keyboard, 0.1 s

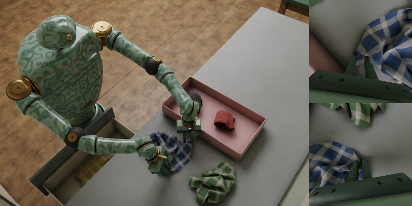R -14 1235 533, 42 90 -11, -22 -1 -97, 12. L 92 1240 687, 0 97 -22, -100 0 1, 24. Base. Camera 2047, -5 80 60, 100 6 0

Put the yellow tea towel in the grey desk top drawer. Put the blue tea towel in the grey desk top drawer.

R> x3 L> a1 x6
